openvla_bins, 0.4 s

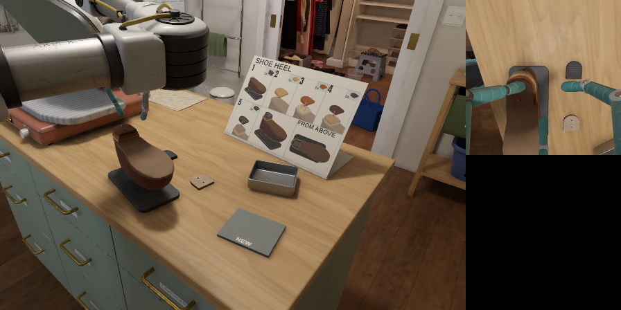R -266 -120 889, -4 86 50, 98 -6 18, 63, tips 0 -38 200, 32 18 199, -33 19 200. Base. Camera 543, 4 -86 -51

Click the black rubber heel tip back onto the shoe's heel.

156 155 182 128 126 127 92 128 128 128 128 128 128 128 128 128 128 128 128
